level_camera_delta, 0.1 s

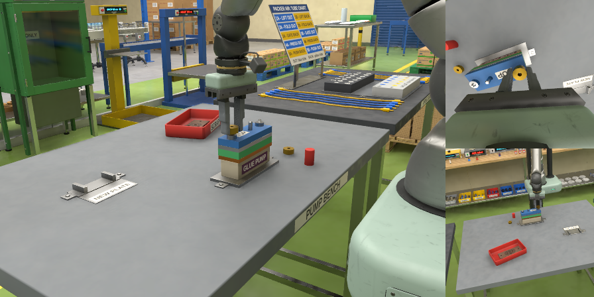R 17 256 899, 0 100 0, -75 0 -66, 29. Base. Camera 383, 0 32 95, 100 1 0

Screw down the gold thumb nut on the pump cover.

R499500501501556500472 B500500500
